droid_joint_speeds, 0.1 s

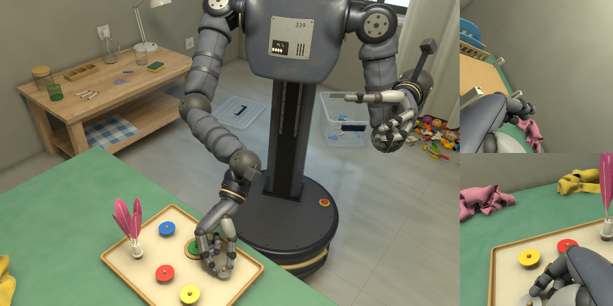R joints 49 3 -54 65 -8 -68 123, 732 -7 792, 56 41 -72, 59 -81 0, 6, tips 15 31 125, 15 60 126, 6 43 74, -10 41 66, -22 39 60. L joints 14 17 13 134 43 -60 86, 532 217 1086, 55 -83 4, -83 -55 6, 96, tips 15 12 123, 21 -106 124, 4 -106 125, -13 -107 122, -28 -104 102. Torso joints 611. Camera 1173 157 1446, -76 -25 -61, -31 95 -1

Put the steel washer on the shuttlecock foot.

[0.00, 0.00, 0.00, 0.01, 0.00, -0.01, -0.01, 1.00, 0.000, 0.000, 0.000, 0.000, 0.000, 0.000, 0.000, 0.000, -0.010, 0.000, 0.000, -0.010, 0.005, 0.000, -0.010, 0.00, 0.00, 0.00, 0.00, 0.00, 0.00, 0.00, 0.00, 0.000, 0.000, 0.000, 0.000, 0.000, 0.000, 0.000, 0.000, 0.000, 0.000, 0.000, 0.000, 0.000, 0.000, 0.000, 0.000]
